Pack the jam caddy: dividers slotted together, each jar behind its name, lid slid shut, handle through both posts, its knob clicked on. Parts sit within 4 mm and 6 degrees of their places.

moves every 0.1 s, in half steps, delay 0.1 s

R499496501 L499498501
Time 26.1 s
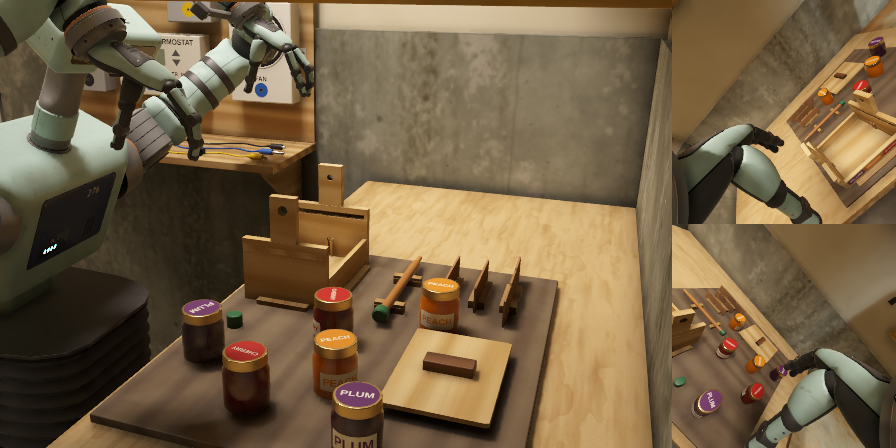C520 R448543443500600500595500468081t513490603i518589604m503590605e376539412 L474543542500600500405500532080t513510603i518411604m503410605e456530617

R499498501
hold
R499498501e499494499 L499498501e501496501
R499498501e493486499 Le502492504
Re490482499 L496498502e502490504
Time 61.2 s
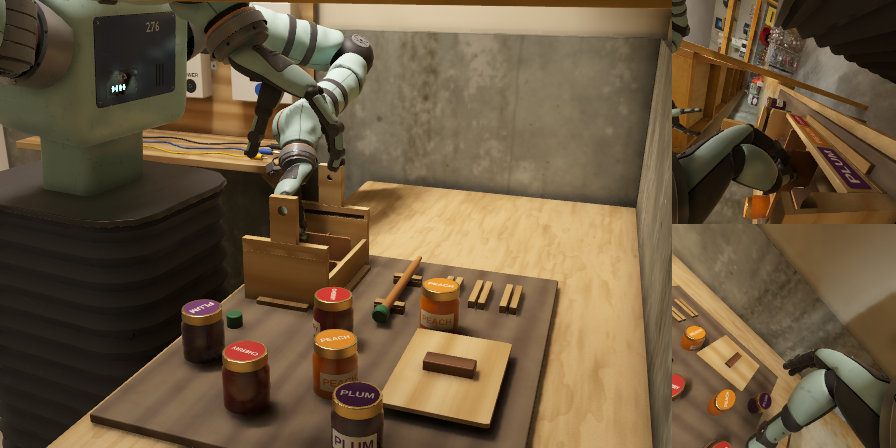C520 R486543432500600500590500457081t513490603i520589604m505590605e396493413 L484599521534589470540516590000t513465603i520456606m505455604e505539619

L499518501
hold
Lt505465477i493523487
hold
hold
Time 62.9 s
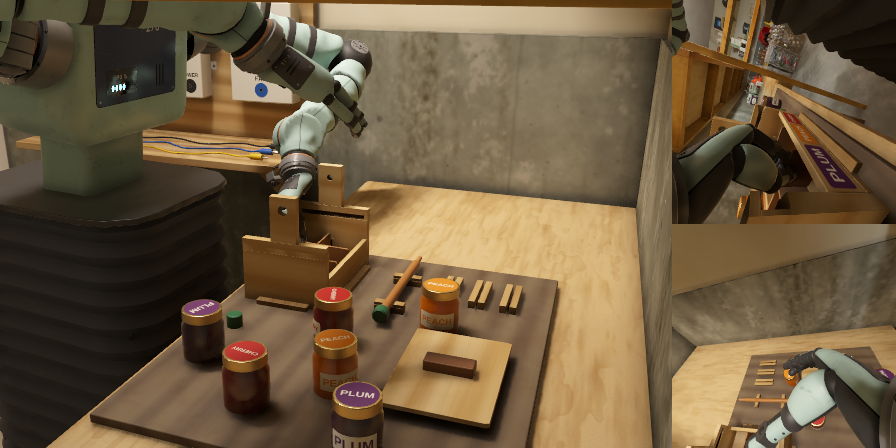C520 R495536474523549584576545453081t513490603i520589604m506590605e402499412 L484602521534589470540516590000t512465603i520457606m505455605e504541619

R515416569637538535500e518536498
R518416542643536543500e520540499
R522420518647534550500e516538498
R525434494649530557500e517544499
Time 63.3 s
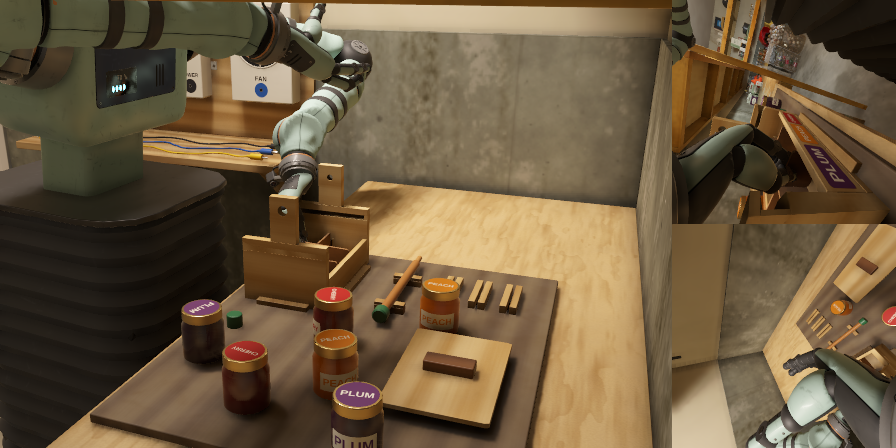C520 R500516489547467582550586506081t513490603i520589604m506590605e406506412 L484602521534589470540516590000t511465603i520457605m505455605e505541619

R526452475650526559500e518546501
R526474458652524560500e516548501 Lt507465477m498518488
R524494448649522557500e510546501
R518516446642520553500e510546504
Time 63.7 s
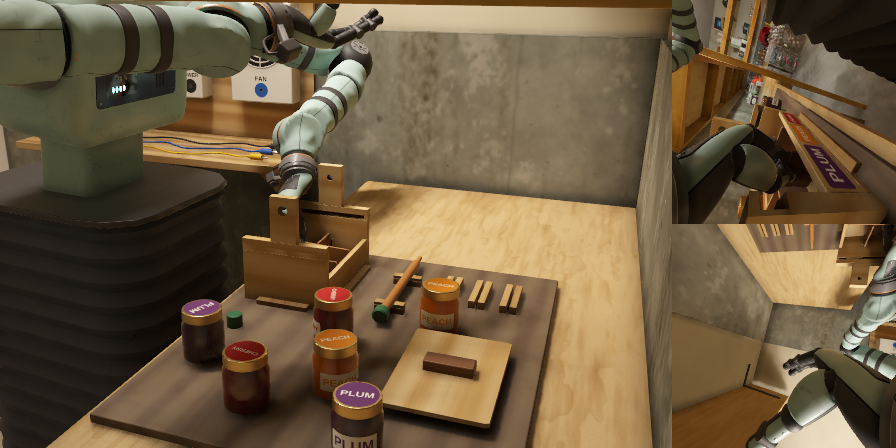C520 R508505481582443507526548584081t513490603i520589604m506590605e409514412 L484602521534589470540516590000t511465603i520457605m505455605e505541619

R511534447637520549500e510544504
R505548450629522544500e509542505
R499554458619524537500e506538505
R493556466607524532500e506534505
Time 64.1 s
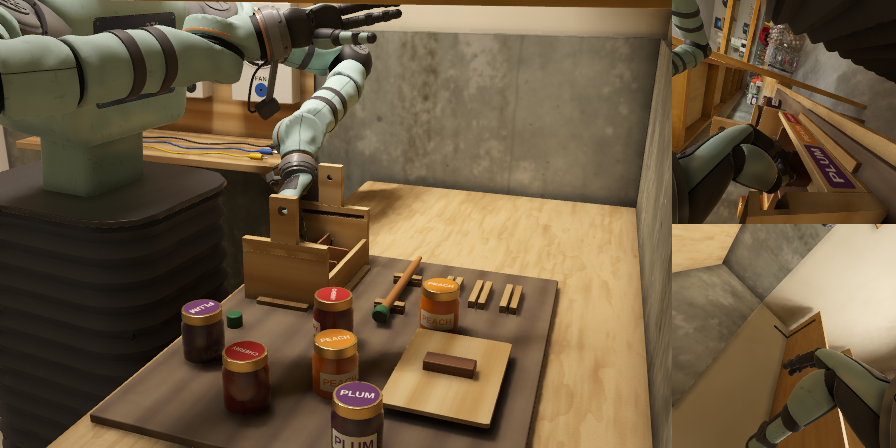C520 R511514468591500459538463585081t513490603i520589604m506590605e411523413 L484602521534589470540516590000t512465603i520457605m506455605e505541619

R488556472596524527500e504534507
R485552478583526523500e504526504
R482546484570524519500e504524507
R483540489557522515500e503522506
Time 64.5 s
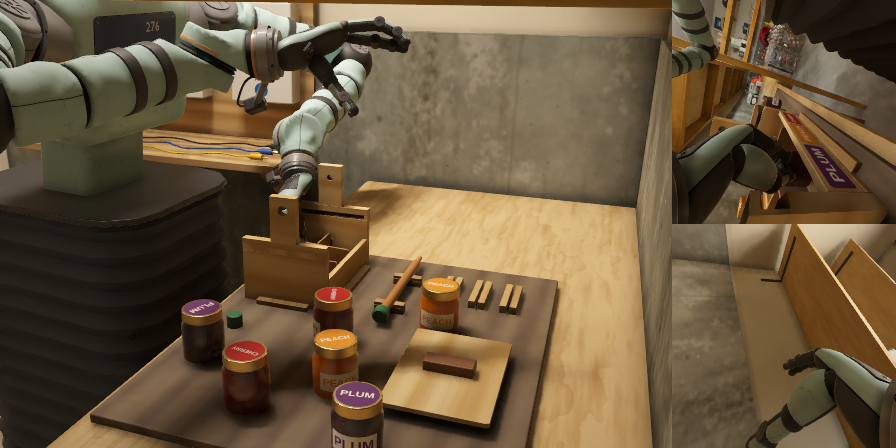C520 R509528461578550462561428532081t513490603i520589604m506590605e411530414 L484602521534589470540516590000t512465603i520457605m506455605e504541619

R484532493544518511500e503516506
R487524496531514510500e503510503
R491512497520510505500
R496504499510506501500
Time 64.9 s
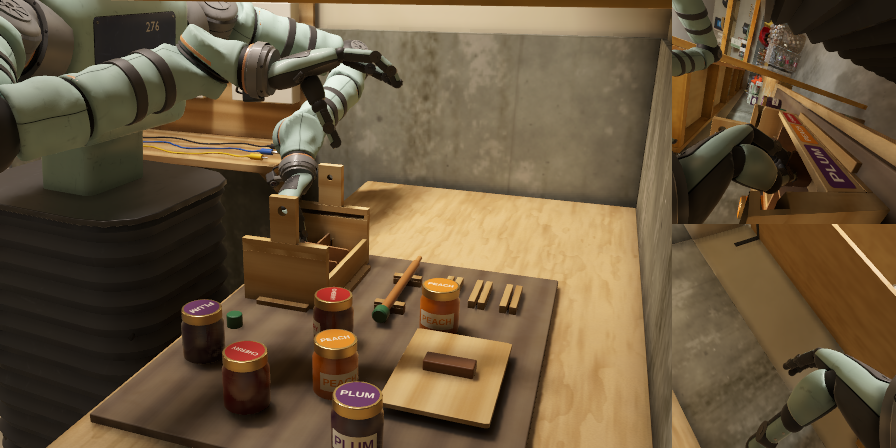C520 R506537459568569473571429497081t513490603i520589604m506590605e411533415 L484602521534589470540516590000t512465603i520457605m506455605e504541619

R497500500 Lt508465477i493522487
hold
hold
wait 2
R496494502
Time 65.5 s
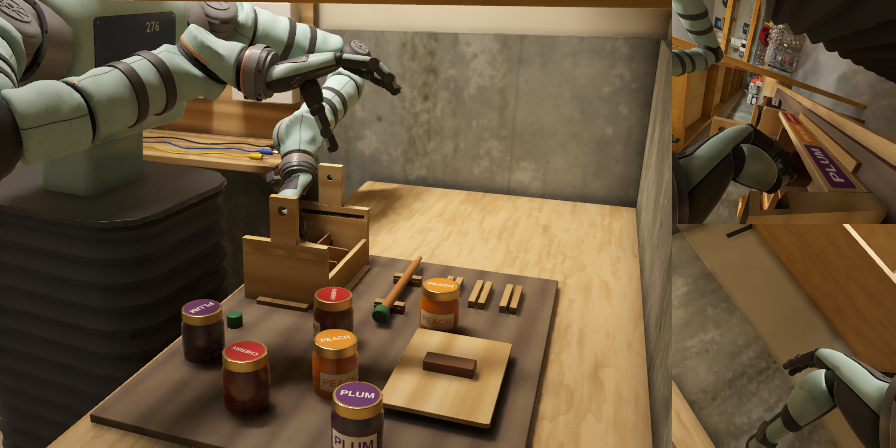C520 R505538459567570475571430492081t513490603i520589604m506590605e412535415 L484602521534589470540516590000t512465603i520457605m506455605e504541619

hold
hold
hold
R499486504506500508500t500504501i500493501m500496500 Lt505477489i496514493m499512493
R499476510510500518500t500509501i500487501m500490500 Lt501496499i499503499m500502499
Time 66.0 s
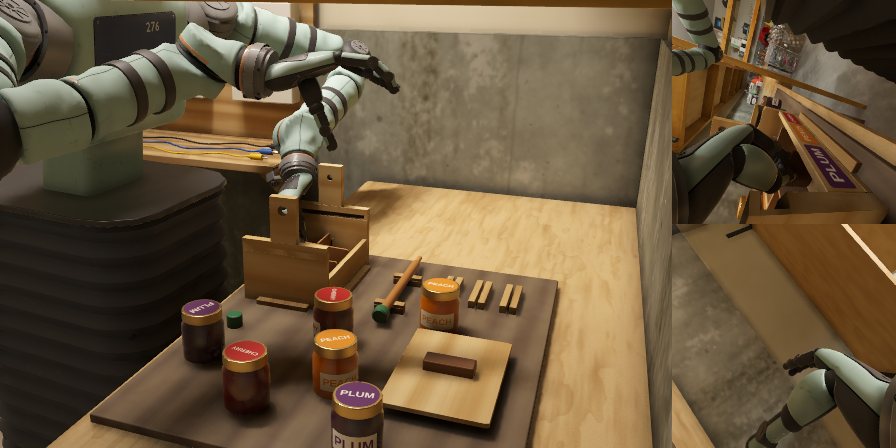C520 R505538459567570475571430492081t513490603i520589604m506590605e412534415 L484602521534589470540516590000t512465603i520457605m506455605e504541619

R499478524514500524500t500511501i500487501m500488500 Lt500501500i500499500m501499500
R498486540516500526500t500506500i500496500m500489500 L499494501t500501499i500498500m504498500
R499490548519502529500t500504500i500497500m500495500 L499476501500498500500i500498500m501498500
R497494550518502531500t500501500i500501500m500499500e553470522 L499452501500496500500t500501500i500498500m501498500
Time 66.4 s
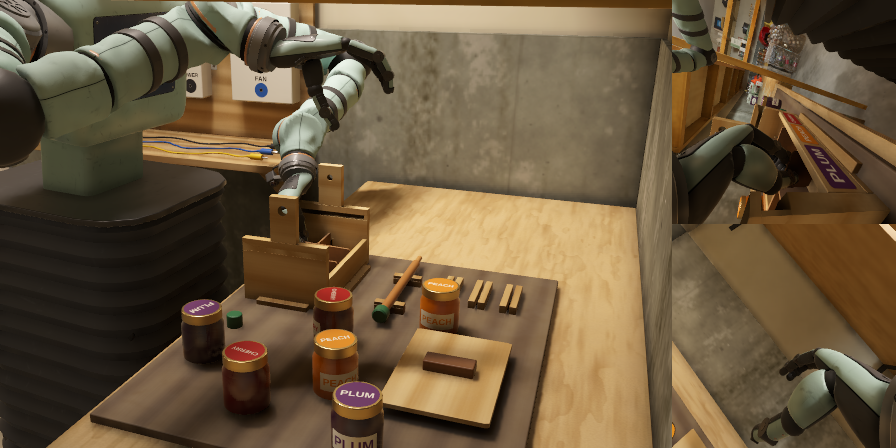C520 R505535464554583483581444485065t513500605i520576606m505578605e418529417 L484602521534589470540516590001t511468604i520455606m505453605e505541619

R496494551518500531500t500510501i500495500m500497500e547466523 L500436500500486506500t501507500i500491499m500492500
R495494550519500529500t500502500i500499500m500499500 L503432497500474511500t501509501m500492500
R494496547519500529500t500507500i500498500m500496500 L512440493502468513500t501507501i500493500m500495500
R494500541518500531500t501515499i500493500m500491499 L529452486502466513500
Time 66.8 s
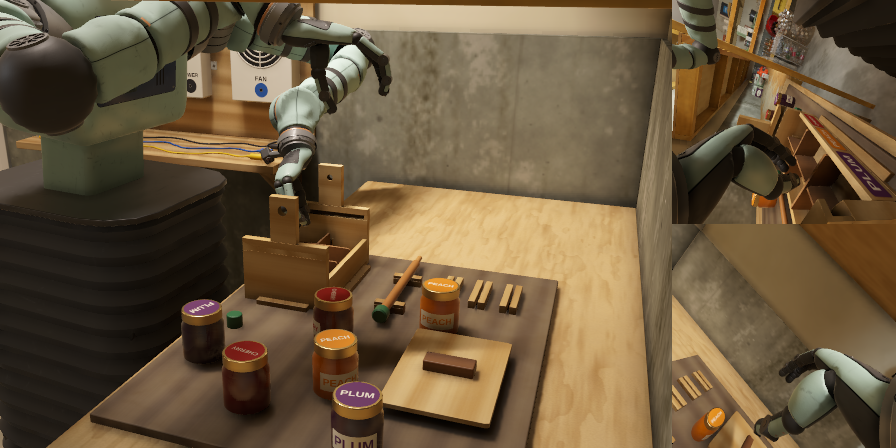C520 R504535476533594495592466478056t513505605i520574606m505575605e429522422 L484590521533591474529517594012t512473604i520449605m506447605e506535619

R493504534519502532500t500499500i500501500m500501500 L547468479500466514500
R488510527519502529500m500503500 L563480474500468514500
R477522519515500522500 L570488472502468513500e513484474
R462536508510500515500 L568490474502466513500e512486470
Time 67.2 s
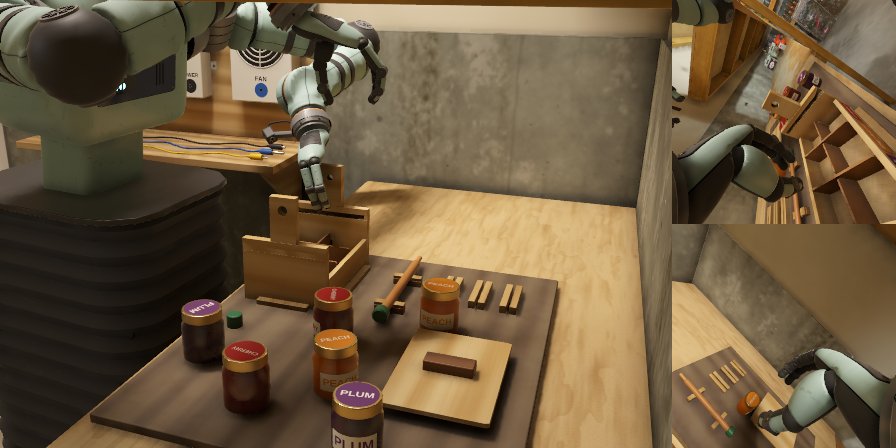C520 R502537484511599508596492474052t513508605i520573606m505573605e435517426 L495583517528594483502517598018t512476605i520446606m506446605e508531615

R449552485507500510500 L569490477502466513500
R441562464 L567488481500468511500
R438566455 L569492488500468511500
R439566454 L569492496502466513500
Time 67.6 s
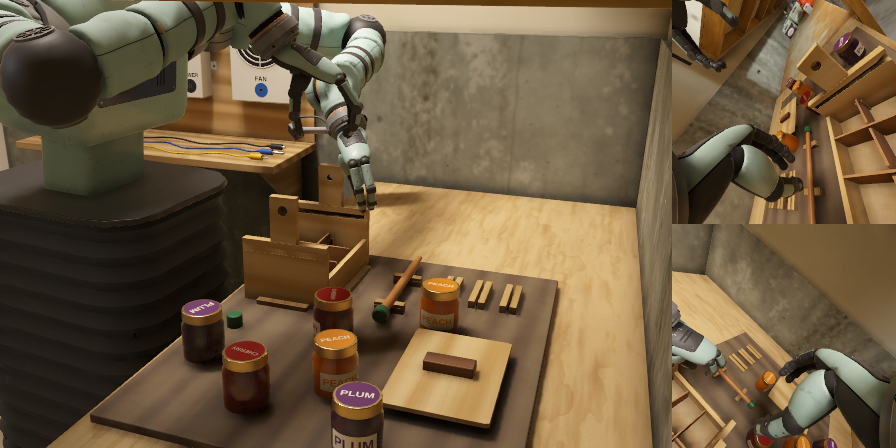C520 R492548481503599514596501473057t513505605i520575606m505574605e427523421 L510582512521597490475515596018t512477605i520446606m506446605e510529610

R440568452e413552470 L571494506502466513500
R440568452e407548476 L571494515502466513500
R440566452 L572496523502466510500
R440566452 L572496526502468510500
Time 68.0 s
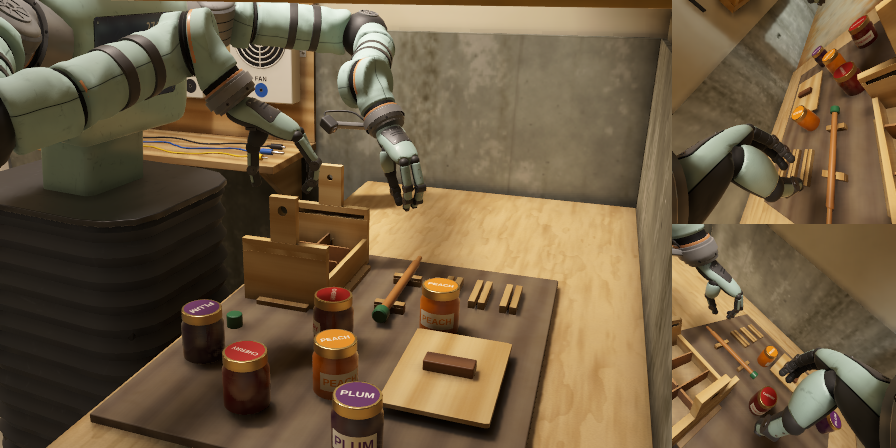C520 R479564471503599514596501474058t513505605i520575606m505574605e408534414 L526581513512599496450509586018t512477605i520446606m506446605e511526608

R442566454 L570496527502468513500
R442566454 L567496528502468513500
R442566454 L555498524502474510500
R443564455 L539498517500482506500
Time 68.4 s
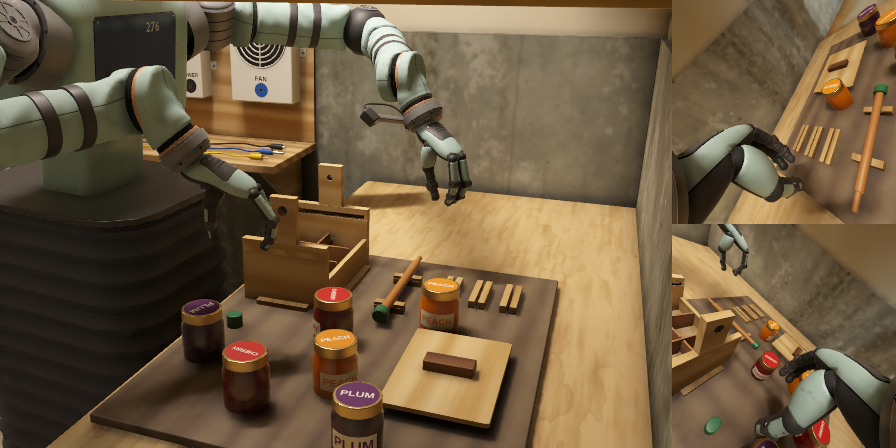C520 R466579460503599514596501474058t513504605i520575606m505574605e385537411 L542581519503600500430502571018t512477605i520446606m506446605e511524608

R452552463 L520496511500490503500
R465536476 L504496504500496500500
R483516489
R494502497
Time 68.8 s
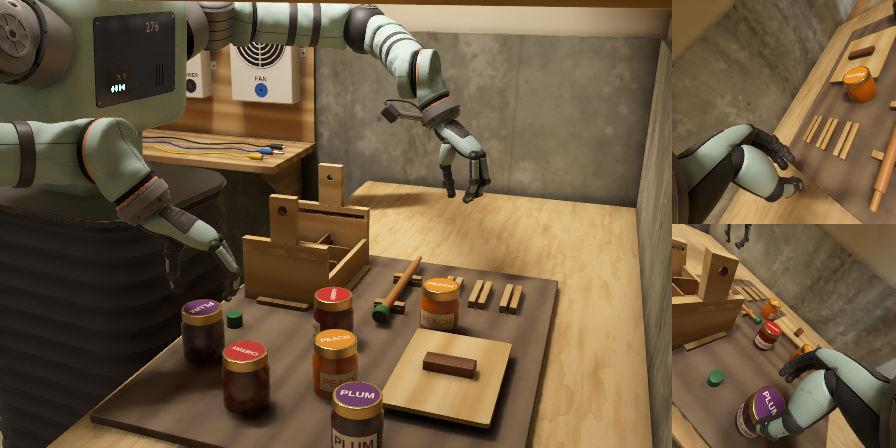C520 R456591452503599514597501474058t513504605i520575606m505574605e369534412 L547581521500600500424500565018t512477605i520446606m506446605e512524608

R500498500
hold
hold
R497496503499500499500
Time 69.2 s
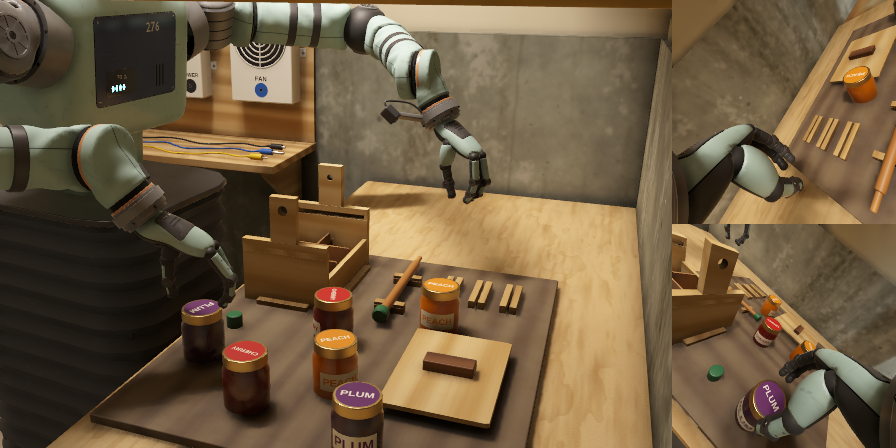C520 R455592451503599514596501474058t513504605i520575606m505574605e369534413 L547581521500600500424500565018t512477605i520446606m506446605e512524608

R500502503t500503500i500496500m500495500
R501512501499502499500
R501520501m500495500
R500522503t500503500i500496500m500495500
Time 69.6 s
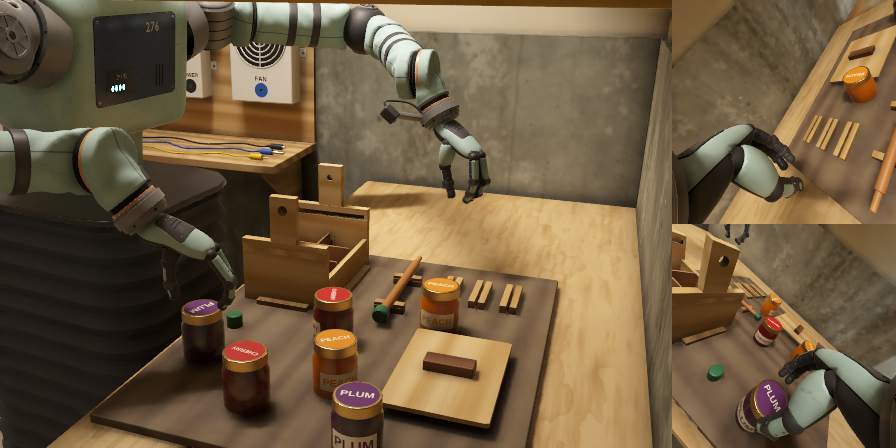C520 R456593451504599513596500473053t513506605i520572606m505571605e369536413 L547581521500600500424500565018t512477605i520446606m506446605e512524608

R499514501i500496500m500495500
Rt500503500i500496500m500495500
R497500503t500503500i500495500m500501500
R497498503t500498500i500495500
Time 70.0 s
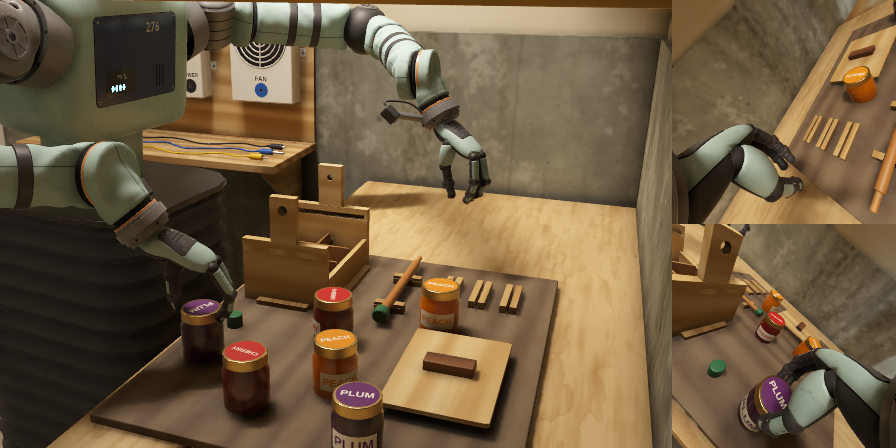C520 R456597451504599513596500473046t513509605i520568606m505567605e369539414 L547581521500600500424500565018t512477605i520446606m506446605e512524608

Rt500500499i500499500m500499500
Rt501517498i499492499m500490498
Rt502534492i499484497m499482495
R499482501t504543485i498478494m499479492
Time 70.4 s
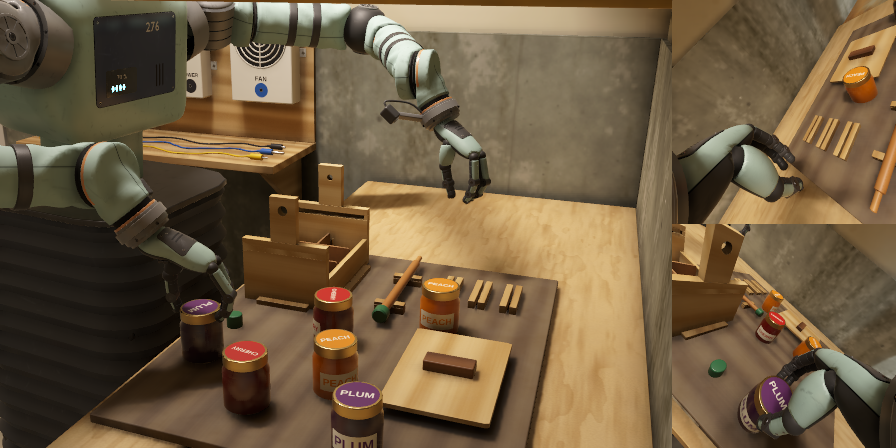C520 R456597451504599513596500473044t513509604i520566606m505566605e369539414 L547581521500600500424500565018t512477605i520446606m506446605e512524608

R499454501
R507428507t504543483i497475493m500477492
R522412521
R542418540
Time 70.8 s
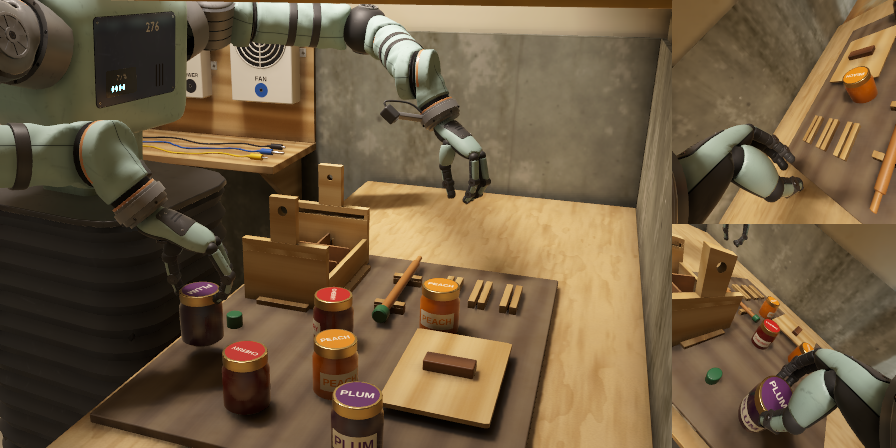C520 R456588452504599513596500473041t513512605i520565605m505565605e370533412 L547581521500600500424500565018t512477605i520446606m506446605e512524608

R564440557
R576458565
R580462570
R579462571
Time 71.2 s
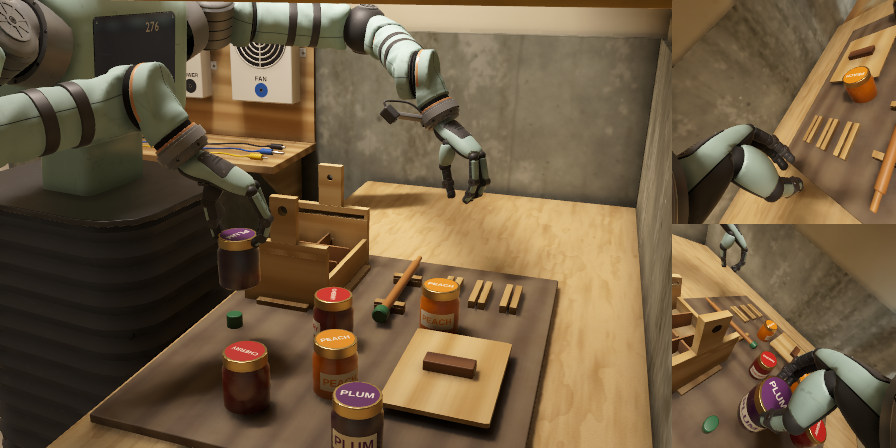C520 R469575462503599513596500473041t513512605i520565606m505565605e391538412 L547581521500600500424500565018t512477605i520446606m506446605e512524608

R577462570
R576462568
R574462570
R565464577
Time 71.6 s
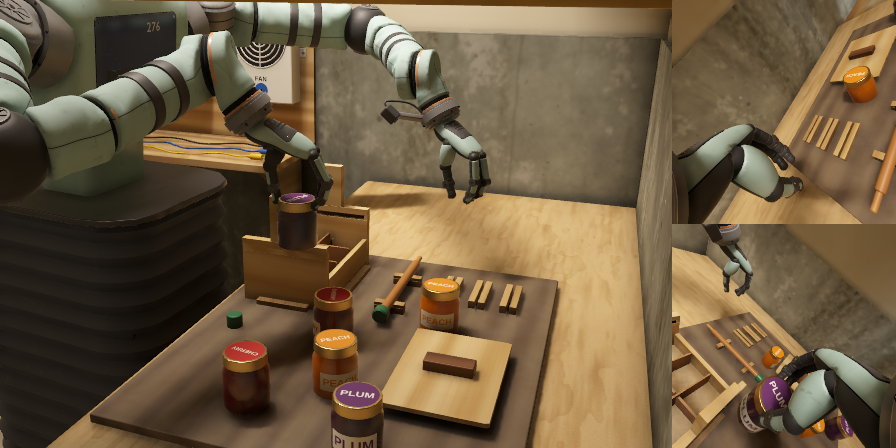C520 R487568478503599513596500473041t513512605i520565606m505565605e419539420 L547581521500600500424500565018t512477605i520446606m506446605e512524608

R547466590
R517474598
R484484602
R462492602
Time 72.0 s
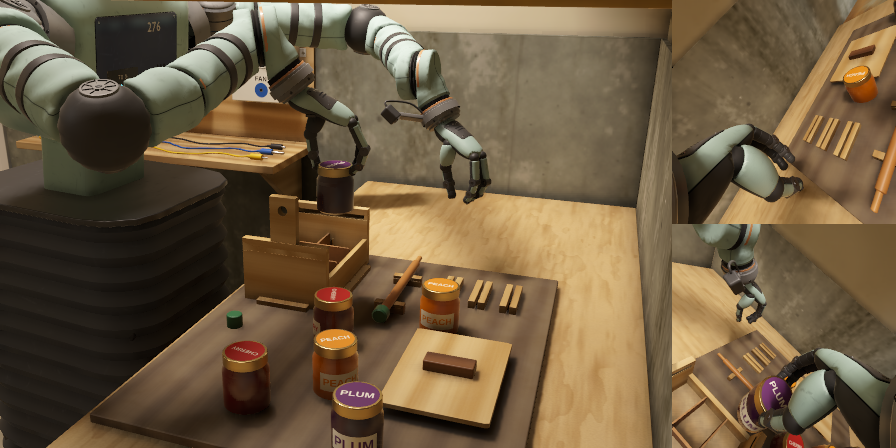C520 R498562497503599512596500473041t513512605i520565606m505565605e440534433 L547581521500600500424500565018t512477605i520446606m506446605e512524608

R452496598e552486562
R452516589e543500565
R459544576e530522558
R469560553
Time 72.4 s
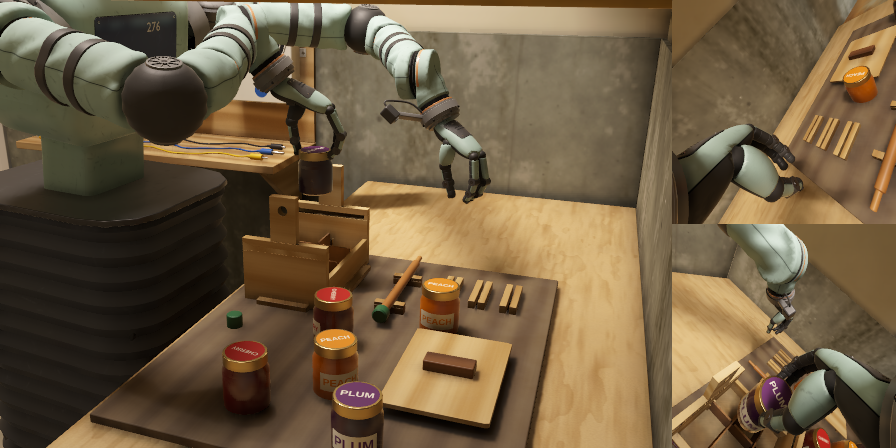C520 R489563519504599512596499473041t513512605i520565606m505565605e451531447 L547581521500600500424500565018t512477605i520446606m506446605e512524608

R482560525
R492542506
hold
hold
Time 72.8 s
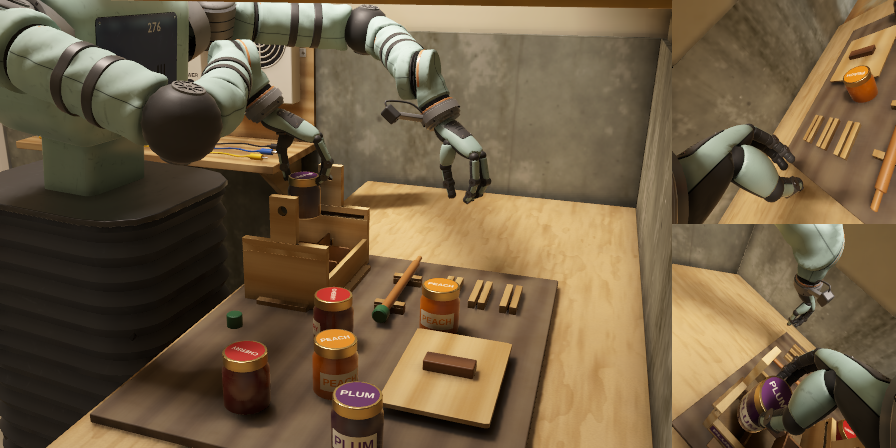C520 R485576526504599513596499473041t513512605i520565606m505565605e452539453 L547581521500600500424500565018t512477605i520446606m506446605e512524608

R497496500
hold
hold
hold
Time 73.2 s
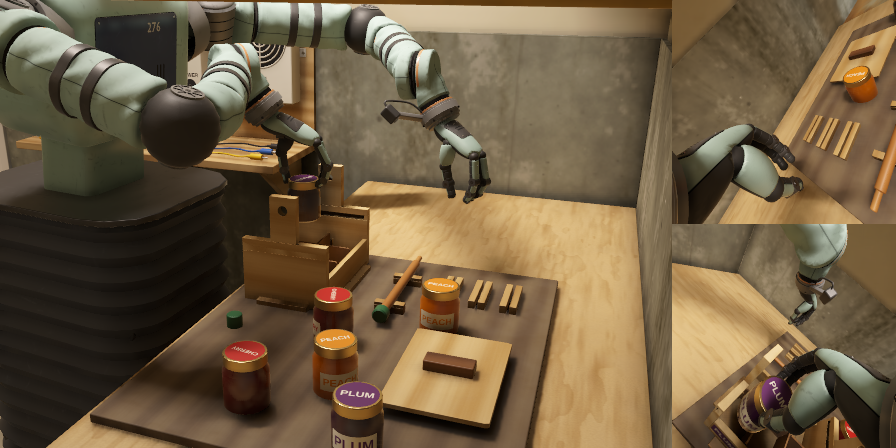C520 R485576526504599513596500473041t513512605i520565606m505565605e452540453 L547581521500600500424500565018t512477605i520446606m506446605e512524608

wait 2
R497494497
hold
R497496497
hold
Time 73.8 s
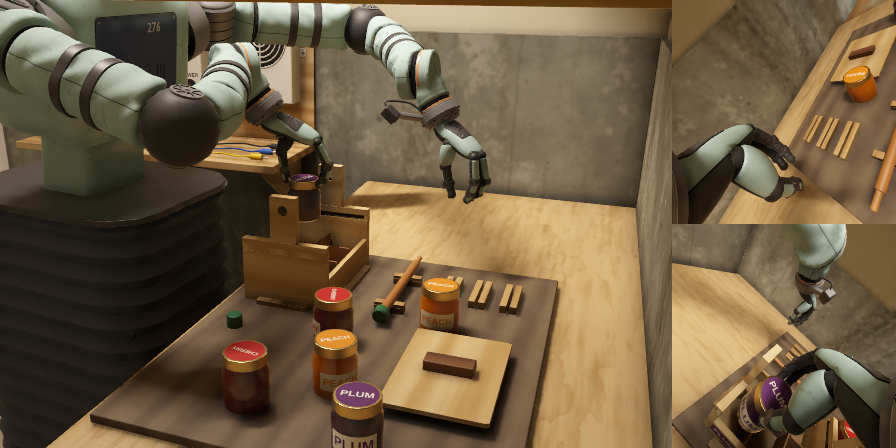C520 R485576526504599513596500473041t513512605i520565606m505565605e452540453 L547581521500600500424500565018t512477605i520446606m506446605e512524608

hold
R502512504503500506500
R504530507506500511500
R502540507
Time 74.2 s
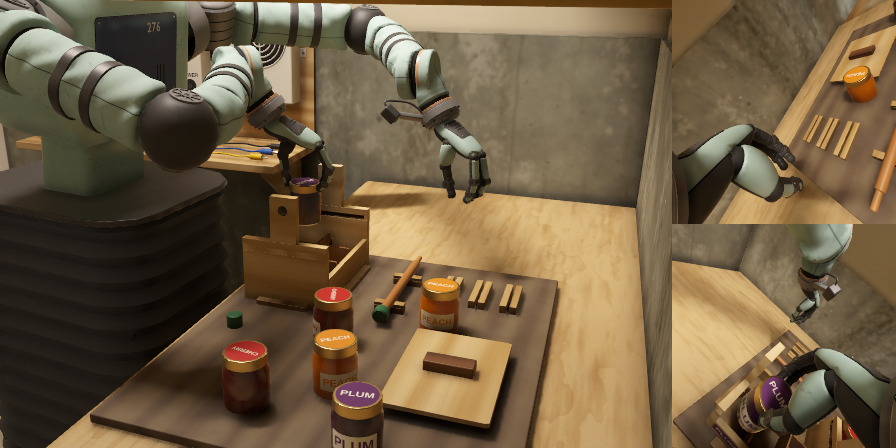C520 R486579526501599514596503473041t513512605i520565606m505565605e452541453 L547581521500600500424500565018t512477605i520446606m506446605e512524608

R499542501503498503500
R497546500
R494546500500500500500
R493546502
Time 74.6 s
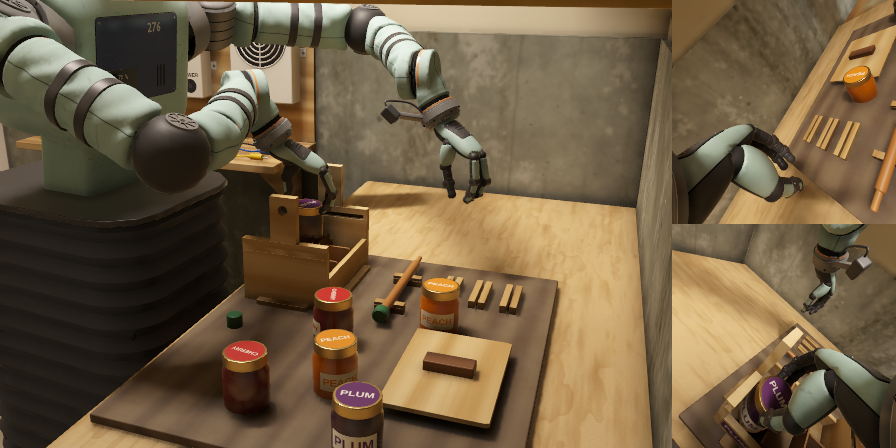C520 R486589527498599516596506474040t513512605i520565606m505565605e449548453 L547581521500600500424500565018t512477605i520446606m506446605e512524608

R494532503
R494516500 L497496500
R494502500i498476493
hold
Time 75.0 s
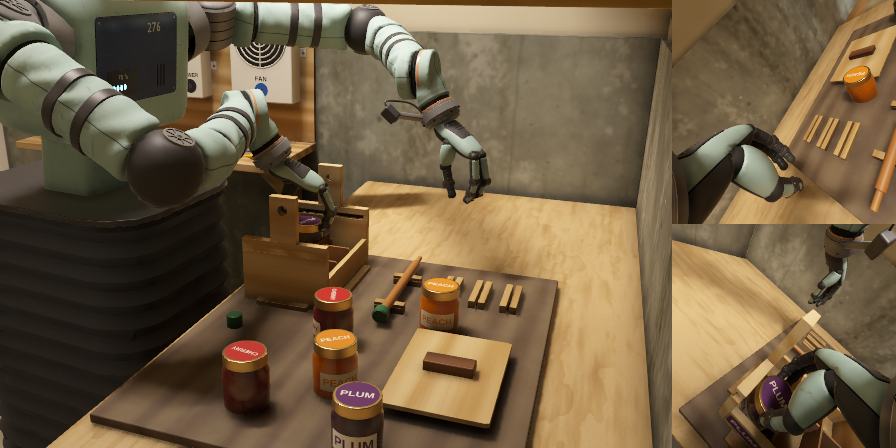C520 R486595527499599515596505474041t513512605i520565606m505565605e447552454 L547581521500600500424500565018t512477605i520446606m506446605e512524608

hold
Rt503534490i498482496m499482495
Rt501512499i499494500m500494499
Rt500499500i500501500m500501500
Rt500499500i500501500
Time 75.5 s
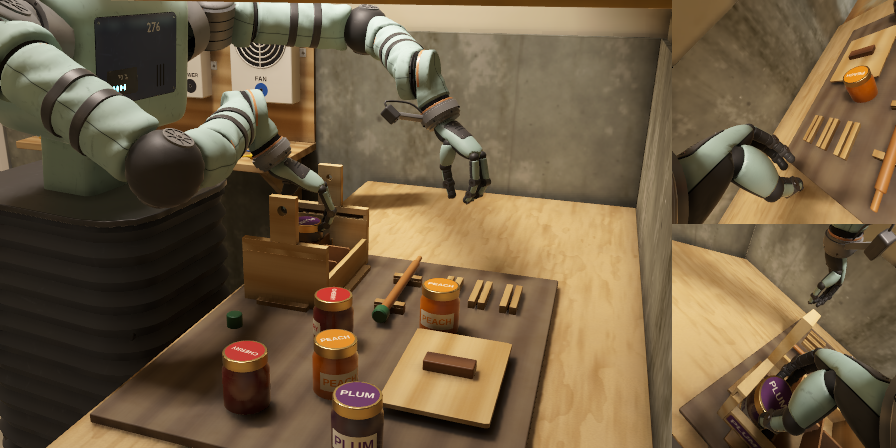C520 R486595527499599515596505474042t513510605i520565606m505565605e447552454 L547581521500600500424500565018t512477605i520446606m506446605e512524608

Rt500499500i500502500m500502500
R497500500t500499500i500503500m500502500
R497498500t500496499i500506500m500506500
Rt500492499i500510500m500511500
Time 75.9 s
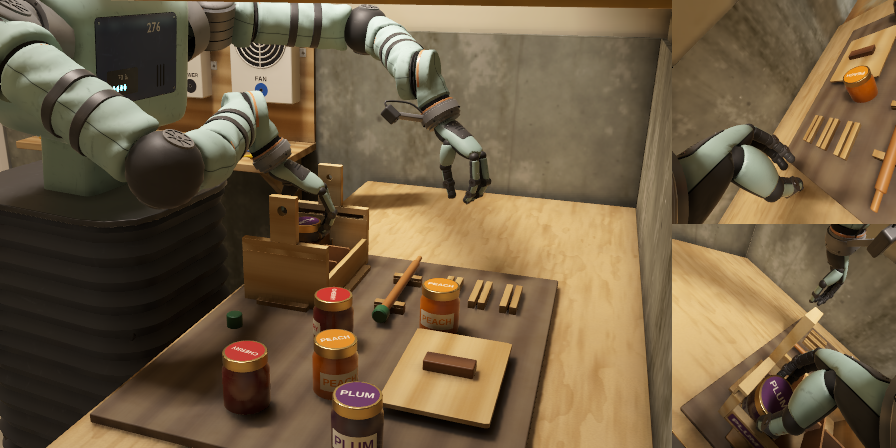C520 R486595527498599516596506474048t513507605i520568606m505568605e447553454 L547581521500600500424500565018t512477605i520446606m506446605e512524608

Rt500494500i500507500m500508500
Rt500498500i499503499m500503500
R497492500t500501500
R497472497t500502500i500499500
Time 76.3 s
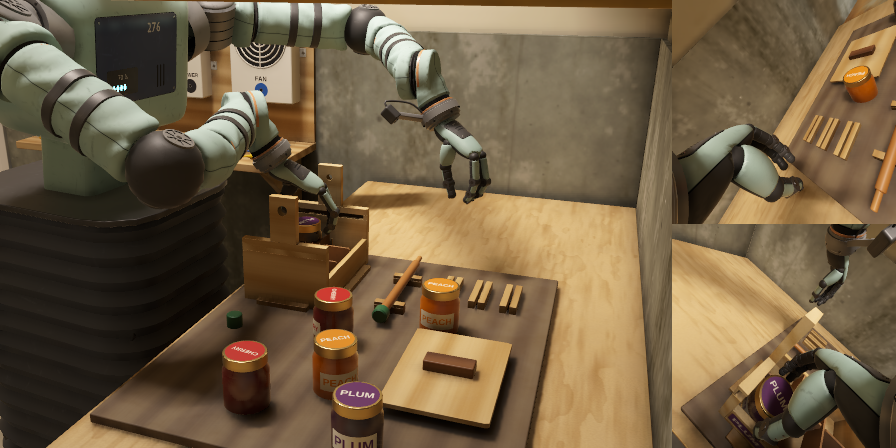C520 R486595527498599516596506474061t513502604i520575605m505576605e447553454 L547581521500600500424500565018t512477605i520446606m506446605e512524608

R501452490501498499500
R517456458503496497500t500501500
R531470423504494498500
R538478404504494498500
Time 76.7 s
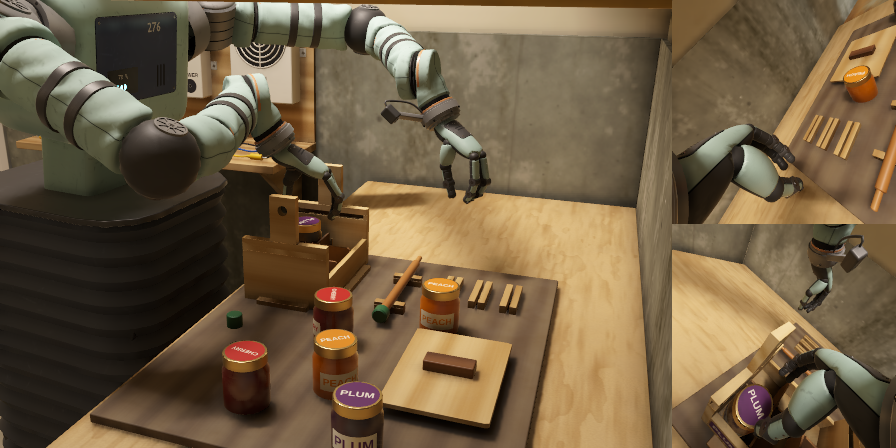C520 R489587521499599517597505476059t513503604i520575606m505575605e446548449 L547581521500600500424500565018t512477605i520446606m506446605e512524608

R541480401506494497500
R536482403506494497500
R534484403506494497500
R528486400504494498500
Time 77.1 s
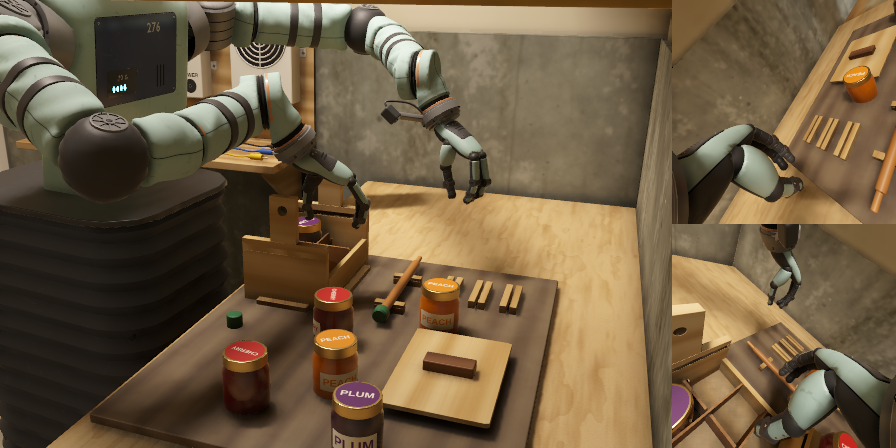C520 R498584500499598521598505481059t513504604i520574606m505575605e436544433 L547581521500600500424500565018t512477605i520446606m506446605e512524608

R521488396504494498500
R511492395506494497500
R505496395506494497500
R499498395503494497500
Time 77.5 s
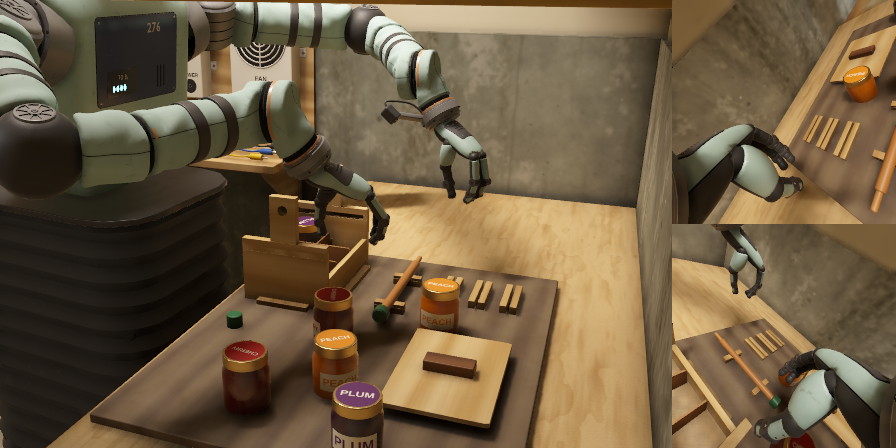C520 R502582477499597525599505486059t513504604i520574606m505575605e423540422 L547581521500600500424500565018t512477605i520446606m506446605e512524608

R498498394503494497500
R498498394504494498500
R498498394504494498500
R499498395504492498500
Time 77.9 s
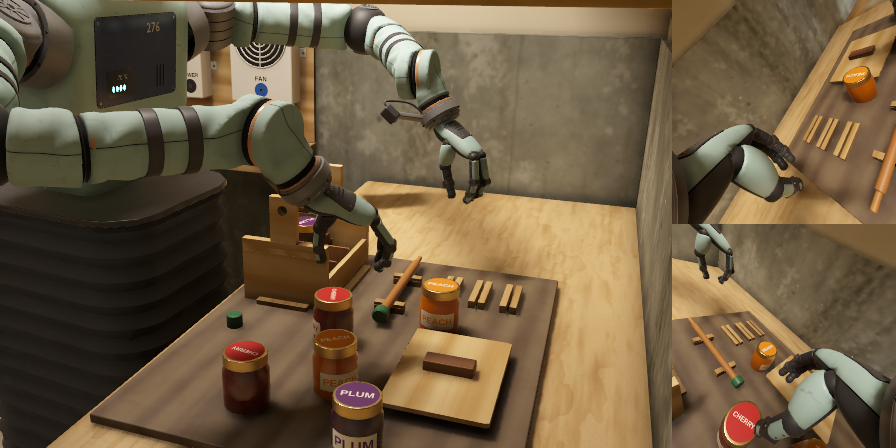C520 R502582453499596529599504491059t513504604i520574606m505575605e411536415 L547581521500600500424500565018t512477605i520446606m506446605e512524608

R499498395503492497500
R497498395503494497500
R497496395504494498500
R498498397504494498500
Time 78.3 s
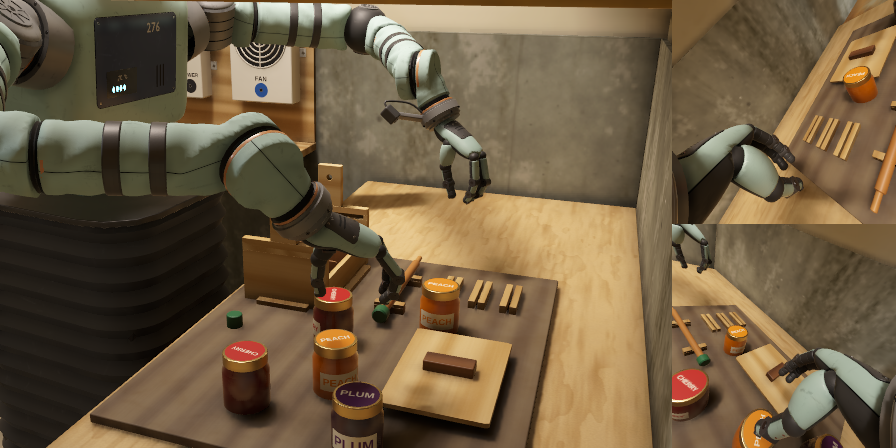C520 R502582429499595532600502496059t513504604i520574606m505575605e406535413 L547581521500600500424500565018t512477605i520446606m506446605e512524608

R500502398503494497500
R498514402503492497500
R499528414504492498500
R498542446503494497500
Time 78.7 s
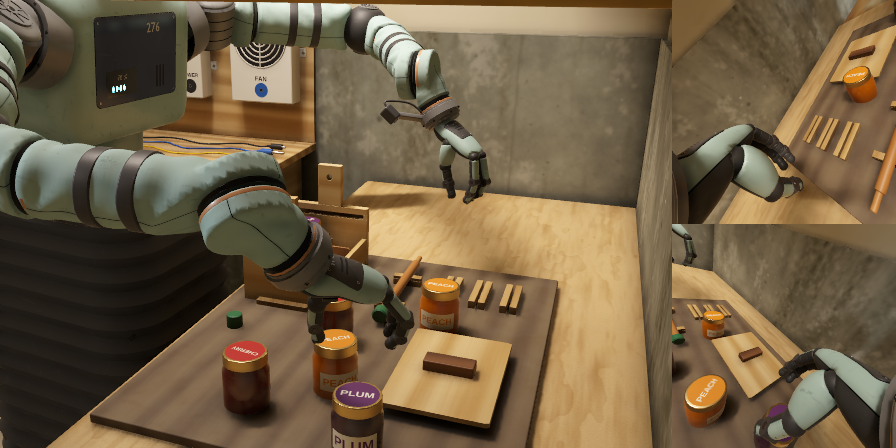C520 R502585407499593536600501502059t513504604i520574606m505575605e410538415 L547581521500600500424500565018t512477605i520446606m506446605e512524608

R498544482501496499500
R499528499
hold
hold
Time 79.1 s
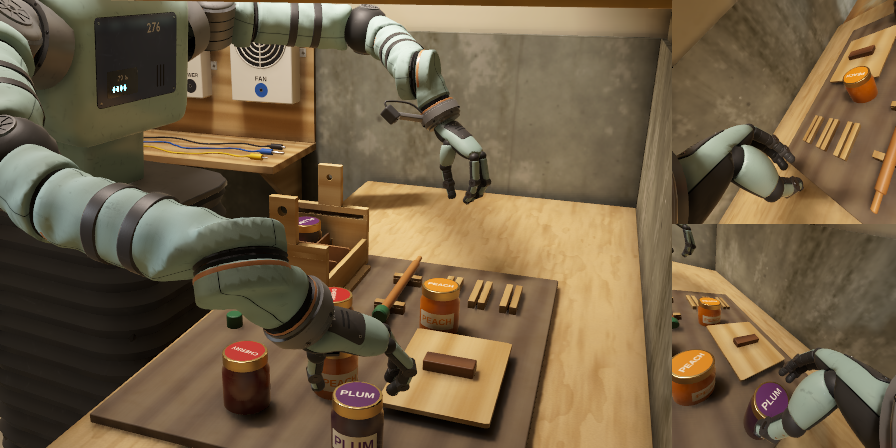C520 R502592402498592538600500504059t513504604i520574606m505575605e418542420 L547581521500600500424500565018t512477605i520446606m506446605e512524608

R497496503
hold
hold
R497496506
R499496507
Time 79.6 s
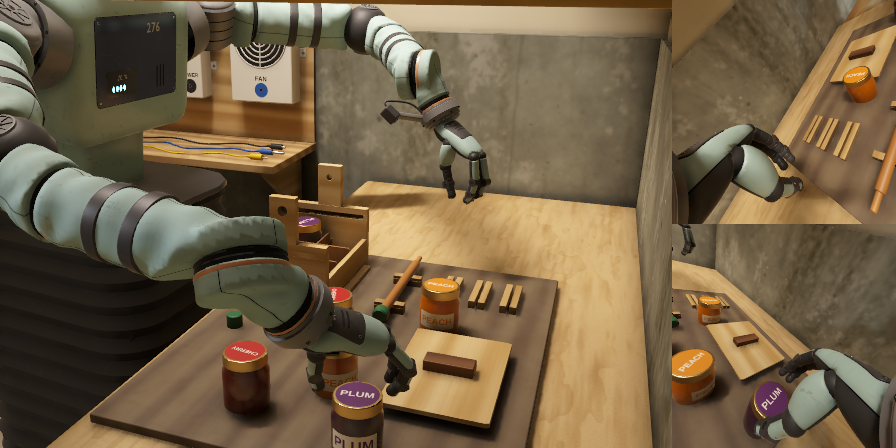C520 R502592402498593538600500504059t513504604i520574606m505575605e418542420 L547581521500600500424500565018t512477605i520446606m506446605e512524608

hold
hold
R499506504t500503500i500499500m500498500
R499514504t500506500i500496500m500495500
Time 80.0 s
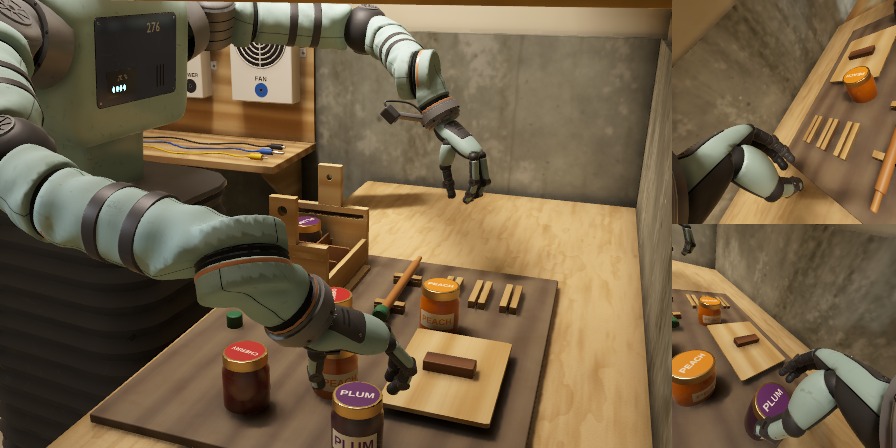C520 R502593402498593538600500504059t513504604i520574606m505575605e418542420 L547581521500600500424500565018t512477605i520446606m506446605e512524608

R500516503
R500514503t500506500i500496500m500495500
R497506503t500505500i500496500m500495500
R497500503t500505500i500495500m500495500
